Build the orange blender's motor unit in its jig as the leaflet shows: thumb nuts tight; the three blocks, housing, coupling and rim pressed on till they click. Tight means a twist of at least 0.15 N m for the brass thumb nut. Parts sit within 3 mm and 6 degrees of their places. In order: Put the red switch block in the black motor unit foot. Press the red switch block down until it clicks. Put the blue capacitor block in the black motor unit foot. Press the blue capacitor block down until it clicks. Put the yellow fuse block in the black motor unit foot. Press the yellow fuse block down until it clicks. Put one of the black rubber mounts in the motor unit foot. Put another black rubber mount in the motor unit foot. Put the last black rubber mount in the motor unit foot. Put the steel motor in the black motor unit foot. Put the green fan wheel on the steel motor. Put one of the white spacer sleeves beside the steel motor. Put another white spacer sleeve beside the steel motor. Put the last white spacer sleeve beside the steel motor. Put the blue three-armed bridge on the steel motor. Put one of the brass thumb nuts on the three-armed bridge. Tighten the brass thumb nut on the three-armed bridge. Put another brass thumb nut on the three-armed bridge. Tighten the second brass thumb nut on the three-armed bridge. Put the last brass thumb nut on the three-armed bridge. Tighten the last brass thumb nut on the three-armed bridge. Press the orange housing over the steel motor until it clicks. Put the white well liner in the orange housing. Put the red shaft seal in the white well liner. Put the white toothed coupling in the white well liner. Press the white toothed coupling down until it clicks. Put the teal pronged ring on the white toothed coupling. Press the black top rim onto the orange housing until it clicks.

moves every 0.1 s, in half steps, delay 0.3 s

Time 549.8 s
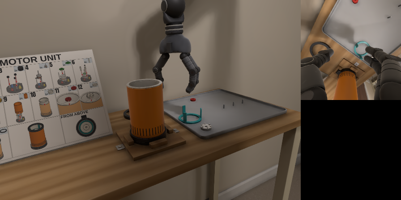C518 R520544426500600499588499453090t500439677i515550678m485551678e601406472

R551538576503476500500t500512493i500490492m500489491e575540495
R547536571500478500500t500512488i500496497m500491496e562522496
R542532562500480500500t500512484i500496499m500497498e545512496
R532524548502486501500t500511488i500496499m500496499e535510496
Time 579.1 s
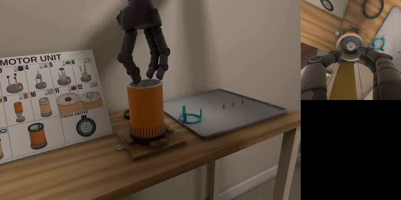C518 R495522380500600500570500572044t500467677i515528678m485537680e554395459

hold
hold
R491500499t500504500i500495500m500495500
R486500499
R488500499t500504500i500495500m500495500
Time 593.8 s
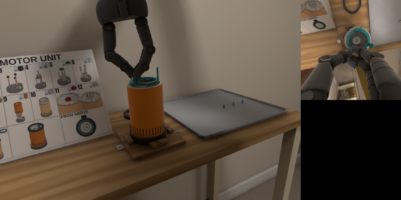C518 R488518371507599513598490519000t500493676i515509678m485505677e529377439

R500518497
R500510497
hold
R502498497
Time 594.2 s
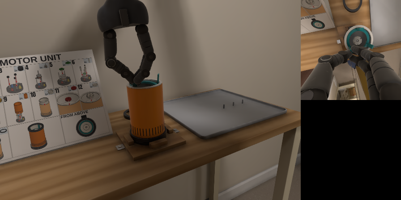C518 R488522371507599513598490519000t500493676i515509678m485505677e527381439

hold
hold
hold
Rt500503499i500496498m500498499
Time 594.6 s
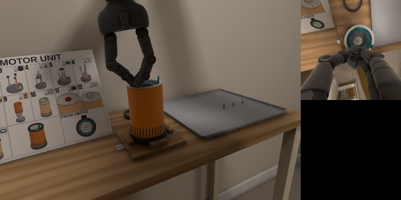C518 R488523371507599513598491519000t500493676i515509678m485505677e527382440

Rt500501500i500499500m500499500
Rt500498500i500502500m500502500
Rt500497500i500503500m500503500
Rt500496500i500504500m500504500
Rt500491500i500508500m500509500
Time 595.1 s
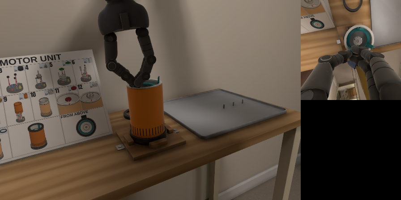C518 R488523371507599513598491519000t500492676i515510678m485506677e527382440

Ri500506500m500509501
Rt500494500i500503500
hold
hold
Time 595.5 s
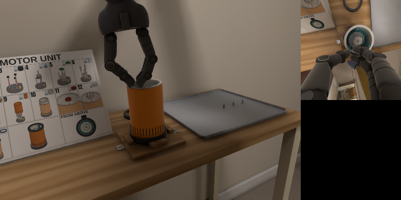C518 R488523371507599513598491519006t500486676i515516678m485512677e527382440

Rm500501500
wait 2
R500488497496500502500
R500476497492502504500
R501468498488502506500
R501464498486500509500
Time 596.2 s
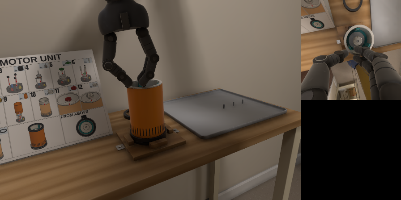C518 R488523371507599513598491519013t500482676i515517678m485517678e527382440

R502468501487500508500
R501476498489500505500t500495500i500505500m500505500
R498486496t500487500i500513500m500513500
Rt500479500i500521500m500521500
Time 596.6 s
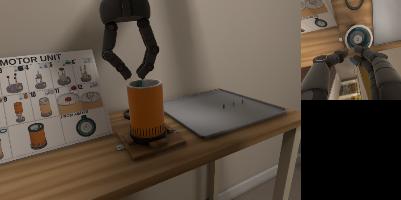C518 R488517371502600505598497519013t500482676i515517678m485517678e538380446

Rt500475500i500525500m500525500
Rt500473500i500527500m500527500
Rt500473500i500528500m500528500
Rt500475500i500525500m500525500
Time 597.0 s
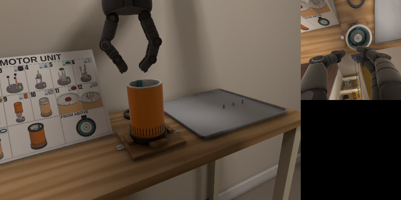C518 R488514371500600500598500519036t500470676i515528678m485528678e543379449

Rt500484500
hold
hold
hold
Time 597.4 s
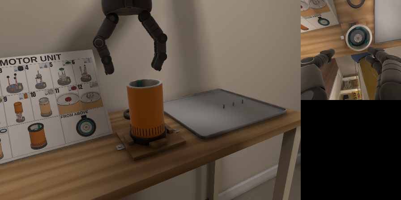C518 R488514372500600500598500519102t500437677i515561679m485561679e543379450

Rm500501500
hold
hold
hold
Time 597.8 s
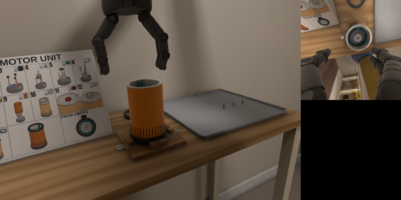C518 R488514372500600500598500519117t500429677i515569679m485569678e543379450

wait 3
R497504515e514500508
R496512536
R492518559
R491524577
R489528591
